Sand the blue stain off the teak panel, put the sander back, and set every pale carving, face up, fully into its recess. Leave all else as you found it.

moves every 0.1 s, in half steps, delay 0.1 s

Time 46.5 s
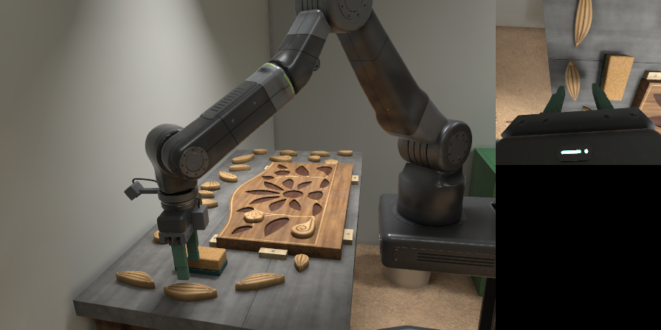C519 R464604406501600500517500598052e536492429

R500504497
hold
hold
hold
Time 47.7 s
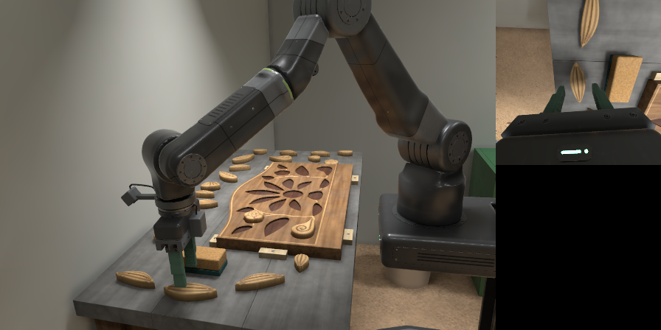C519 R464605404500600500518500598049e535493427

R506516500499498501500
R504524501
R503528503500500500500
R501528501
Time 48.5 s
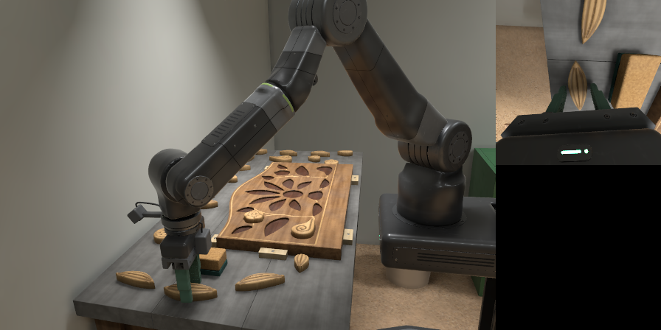C519 R465614404500600500517500599046e533496425

hold
hold
hold
R503496500
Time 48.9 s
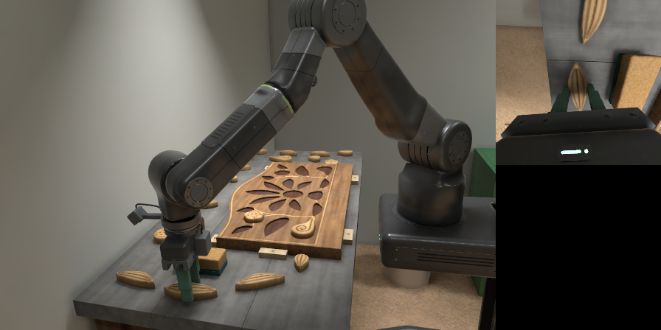C519 R465615404500600500517500599034e533497425

R503488500
R501478501
R503466503
R505456507
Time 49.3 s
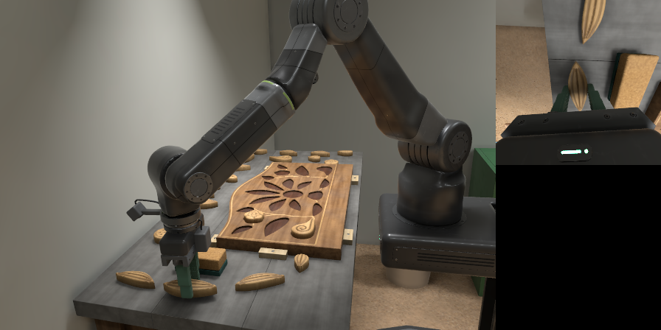C519 R465612404500600500517500599034e533496426

R508452518
R514456535500502500500
R526468561
R534480585500502500500
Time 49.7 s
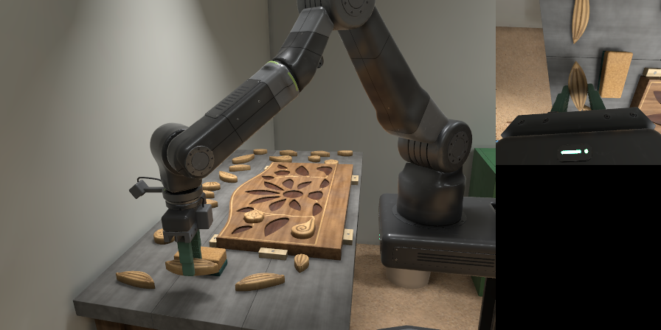C519 R467603409500600500518500598034e537490430

R540490604500504500500
R544496613500504500500
R545498617500504500500
R544498618500504500500
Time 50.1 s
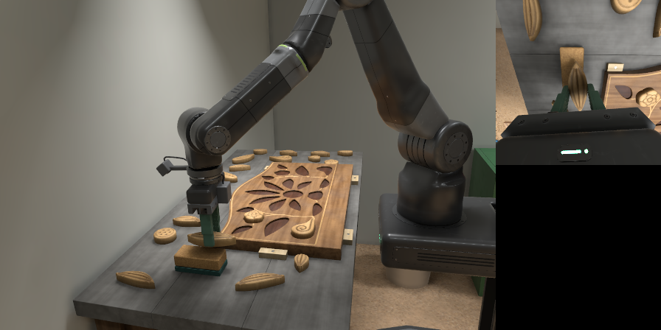C519 R475601431500600499520501598034e543482441

R544498618501504501500
R547498618503504500500
R547498618501504499500
R545498617501504499500
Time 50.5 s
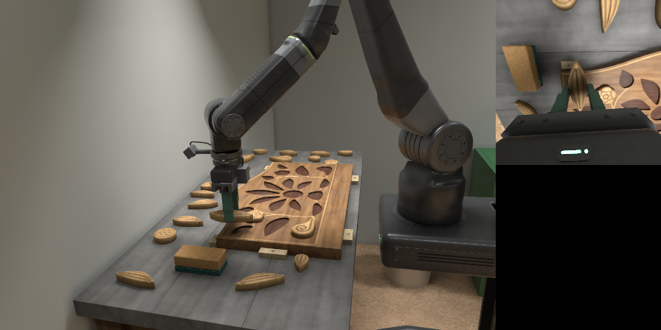C519 R484601456500600500523500597034e548476453

R545498617500504500500
R545498617501504501500
R544500618503504500500
R544500615501504499500
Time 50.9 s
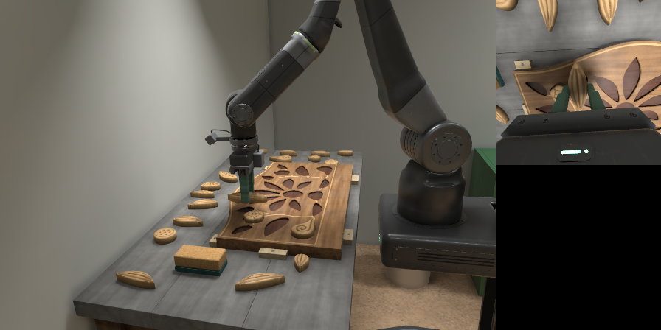C519 R494601481500600499526501597034e552472465

R541502607501504499500
R536504595503504500500
R526508570
R518512543500502500500
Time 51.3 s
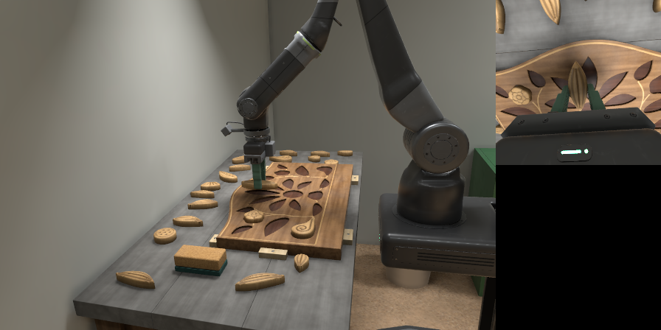C519 R502602503500600500529500596034e554472475

R508510521
R503506508
R501502501
hold
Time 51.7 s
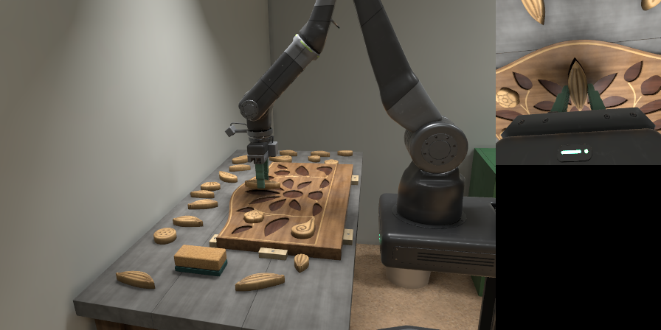C519 R503604507500600499529501596034e553473479

hold
hold
hold
R500500497
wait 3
R501502499
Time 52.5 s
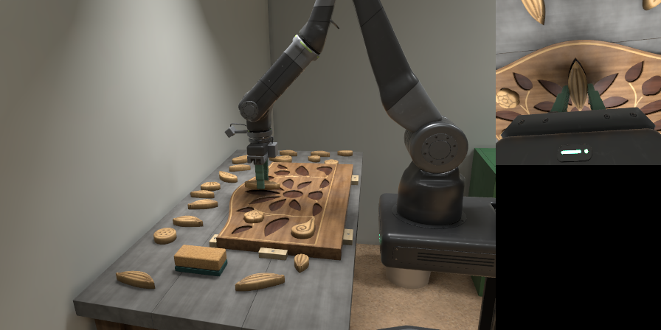C519 R503604507500600499529500596034e552473479

R501506499
R501510499
R501514499
R500516500
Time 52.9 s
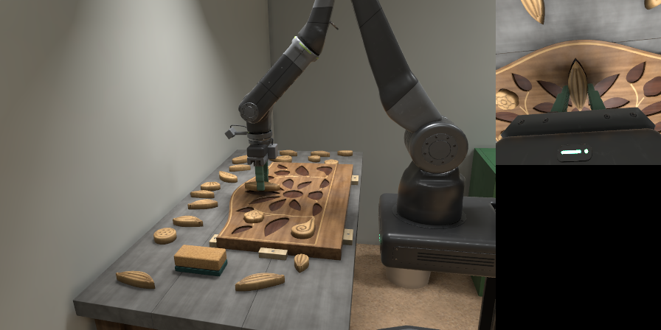C519 R503606507500600499529500596034e551473479

R500516500501500501500
R503512500
R503508500
hold
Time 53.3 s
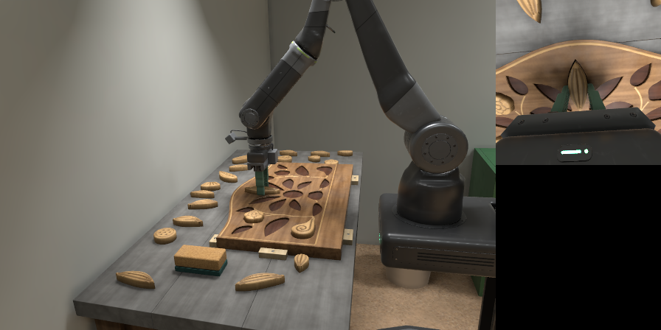C519 R503609507500600500529500596034e549475479

hold
hold
R500500500
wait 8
R501498499500500500510
R501498499500500500506
hold
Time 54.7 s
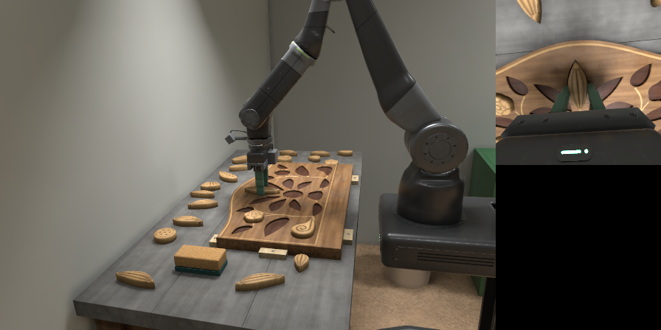C519 R503609507500600500530500596034e549475479

R501500501
R503498500
R503494500
R500486497
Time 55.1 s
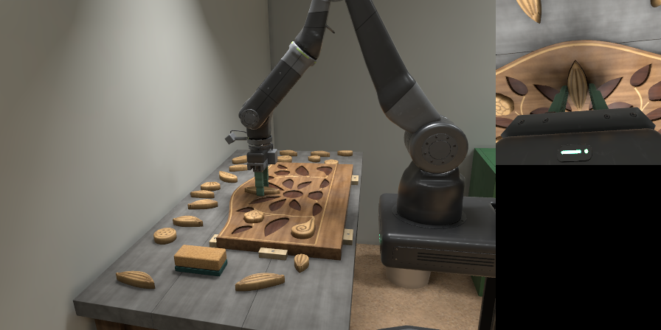C519 R503609507500600500529500596040e549475480

R495476493
R482472484500500500529
R463474469500502500500
R440482453500506500500
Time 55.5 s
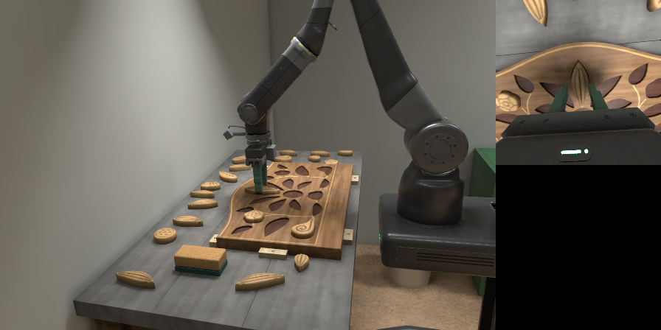C519 R501605506500600500529500596040e551474478

R419492437500508500500
R407498429500508500500
R403500425500508500500
R401498424499508501500
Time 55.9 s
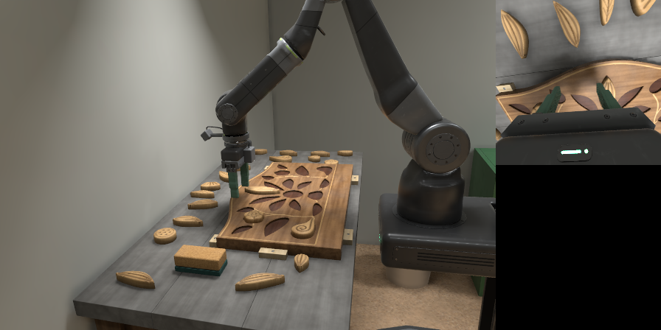C519 R484603493500600500534499594069e544477472

R401498424499508501500
R403498425499508501500
R403500425499508501500
R409500428499508501500
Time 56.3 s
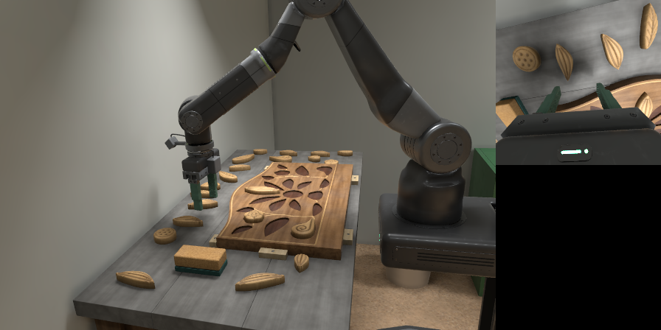C519 R463603477500600500540500592069e533485464

R416502435499508501500
R432506447499506501500
R453510463500504500500
R475508480
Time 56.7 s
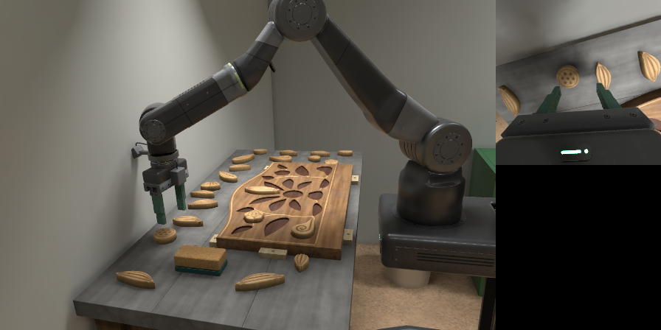C519 R445604463500600500545500589069e523495457

R490506493
R497504500
R501502501
hold
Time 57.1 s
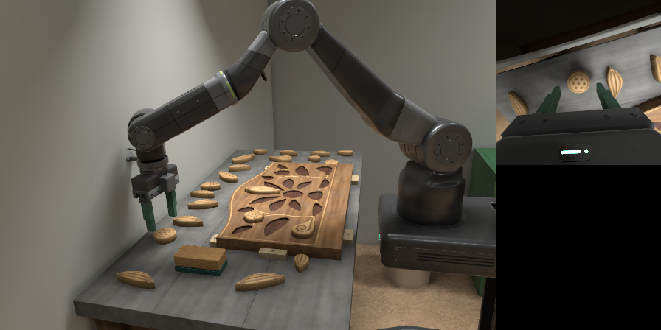C519 R441605460501600500546500589069e520499455

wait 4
R503498503
hold
hold
hold
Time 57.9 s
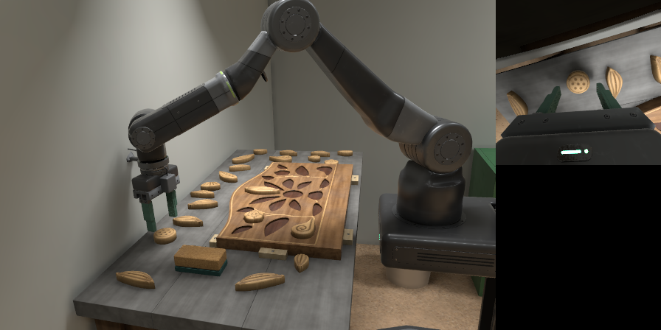C519 R441606460501600500546500589069e520499455

R503506503499502501500
R503516503499504501500
R503528503500504500500
R501536501500504500500
R503532500
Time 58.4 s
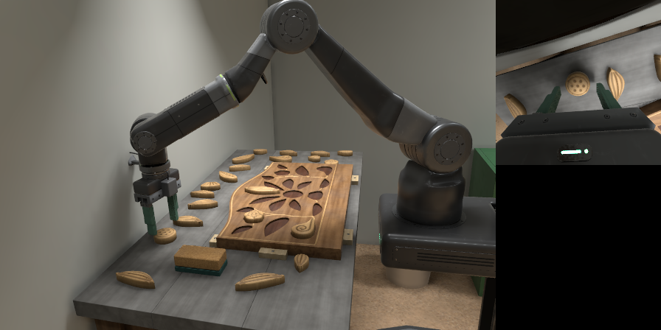C519 R441609460500600500548500588069e519500455

R503522500501502501473
R501510501
R501502501500500500500
hold
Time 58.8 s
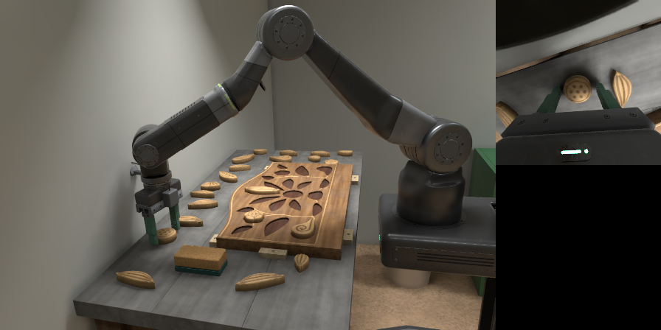C519 R441615460500600500549500587069e517503455

hold
hold
R503496500
R503488500
R501478501
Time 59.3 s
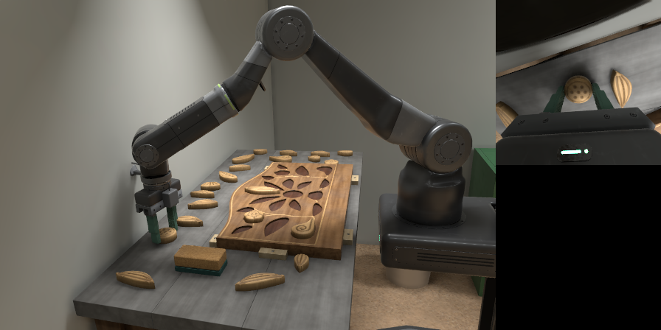C519 R441614460500600500549500587053e517503455

R503466503
R507458504
R517454508
R532456515500498500500
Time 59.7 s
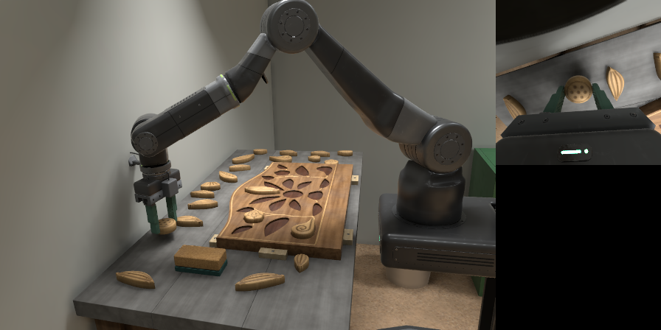C519 R442607461500600500549500587053e520499455

R555466528500496500500
R578480539500494500500
R596490546500492500500
R604496552500492500500
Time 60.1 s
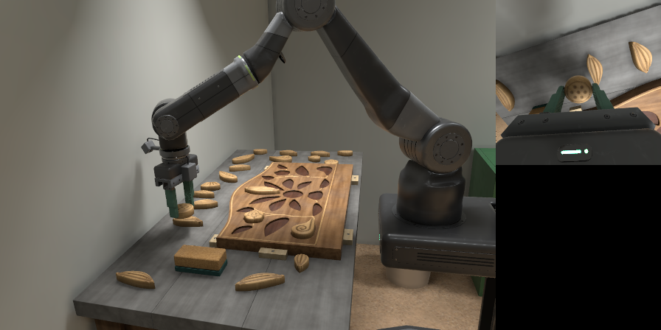C519 R455601467500600500546500589053e528490458

R606498553500492500500
R607498551500492497500
R607498551500492497500
R607498551500492500500
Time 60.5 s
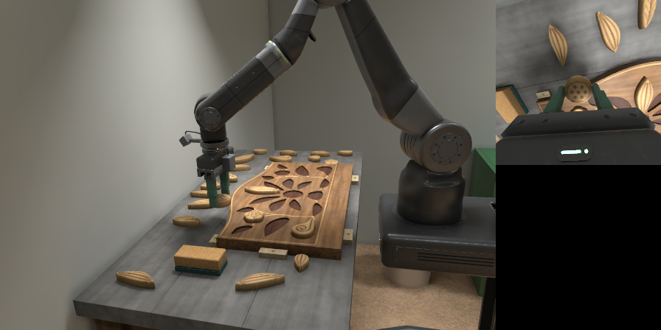C519 R477601478500600500540500592053e541479464

R607498551500492500500
R607498551501494499500
R607500551501494499500
R606500550501492499500
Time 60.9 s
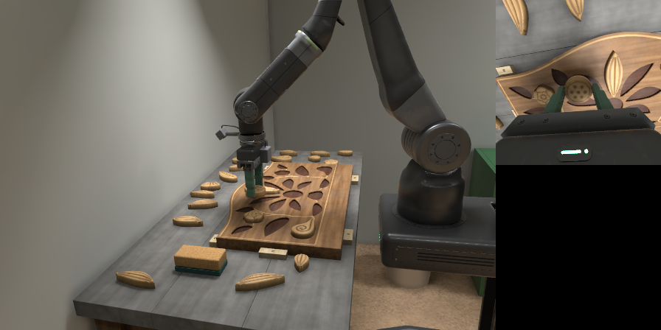C519 R500601489500600500535500594053e554471469

R597502548500492500500
R586504543500494500500
R564508531501496499500
R541512518
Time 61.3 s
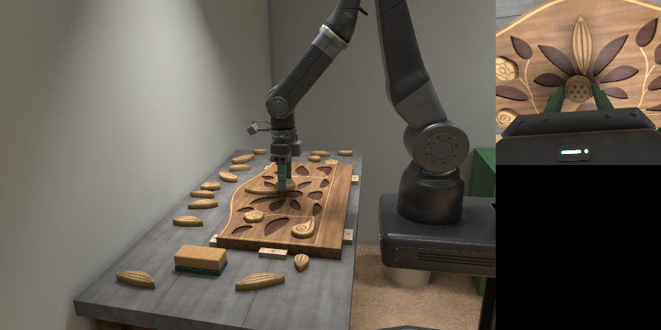C519 R520602499500600499531501595053e565467474

R519510509
R509508502
hold
hold
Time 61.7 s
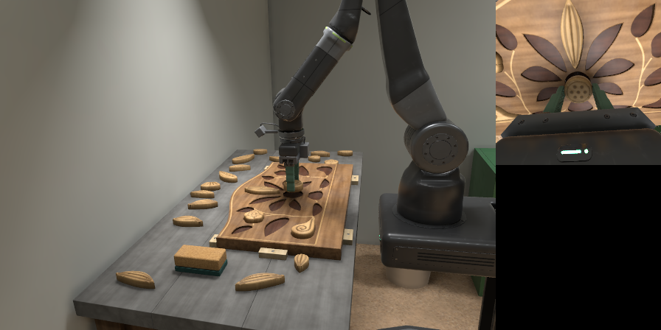C519 R524604501500600500530500595053e565467475

hold
hold
hold
R499500499
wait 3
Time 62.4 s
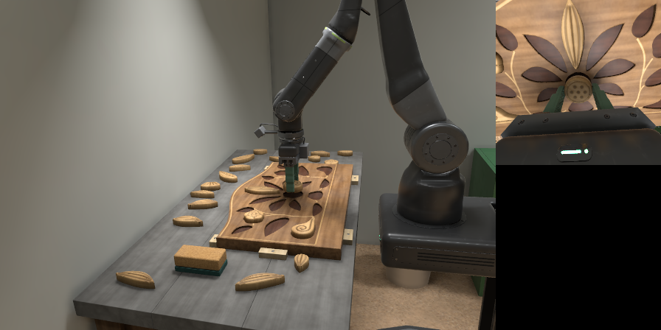C519 R523604501500600500530500595053e565467475

R501502501500498500500
R500506500
R500512500
R501514499
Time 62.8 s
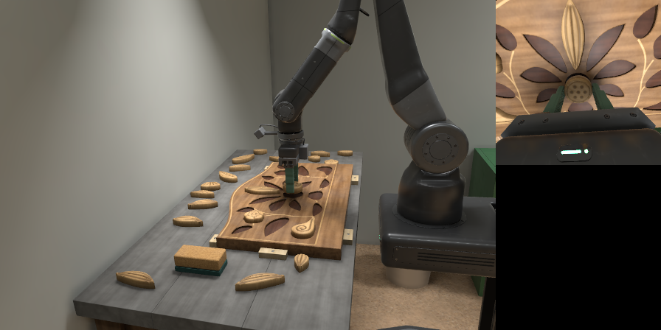C519 R523605501500600500529500596053e564467475

R503516500
R501516499
R500512500
R500508500
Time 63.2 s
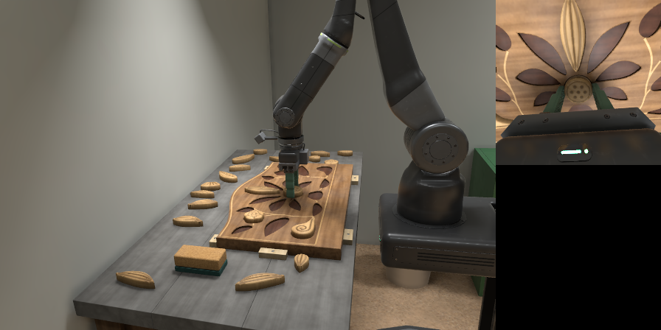C519 R523609501500600500529500596053e560469476

hold
hold
hold
R500500500
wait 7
R501500499500500500510
R501500499500500500505
hold
hold
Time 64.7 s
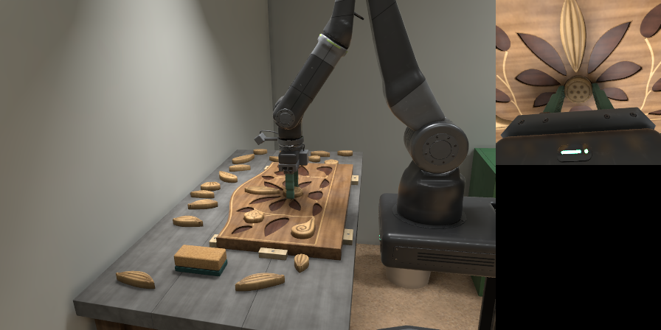C519 R523609501500600500529500596053e560469476

hold
hold
R501498501
R501494501
R500490500
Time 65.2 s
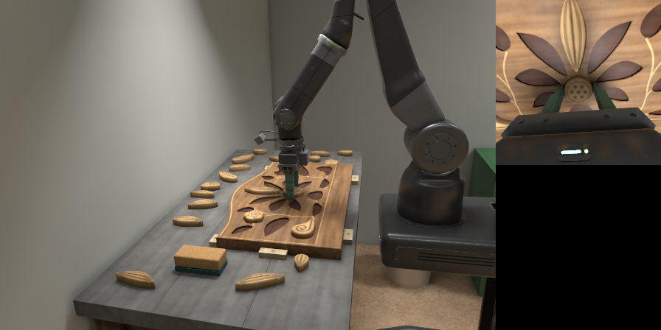C519 R523609501500600500529500596058e560469476

R496482499
R486474495500500500490
R463474488499498501500
R440480480
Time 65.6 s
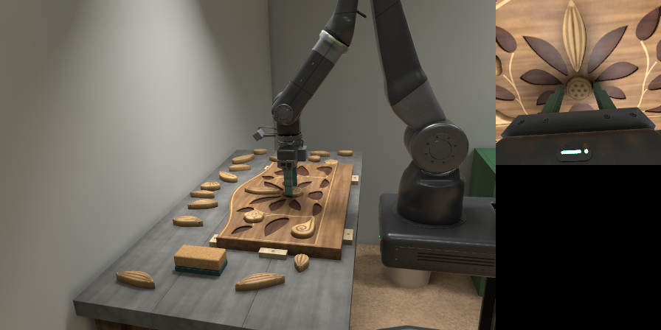C519 R522606500500600500529500596058e563468475

R415488474500496500500
R397494468500494500500
R386498464500494500500
R386500464
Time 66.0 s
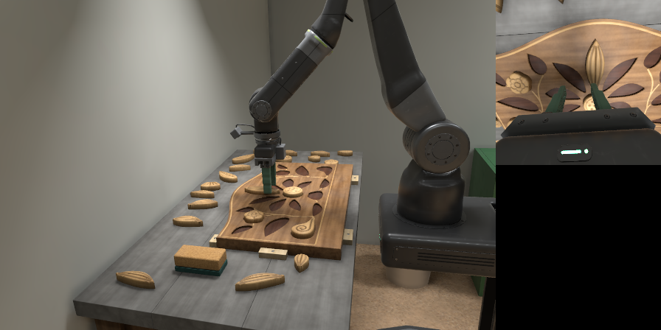C519 R504603495500600500526500596048e556471473

R386500464500496503500
R386498464500494503500
R386498464500494500500
R388500466500496500500
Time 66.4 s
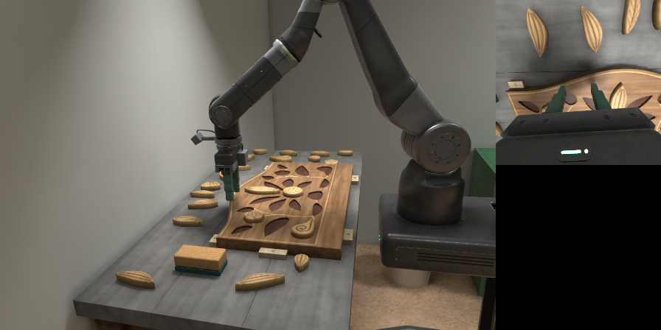C519 R479603487500600500523500597048e542478469

R397502468499496501500
R409504472499496501500
R437508480
R460510488500498503500
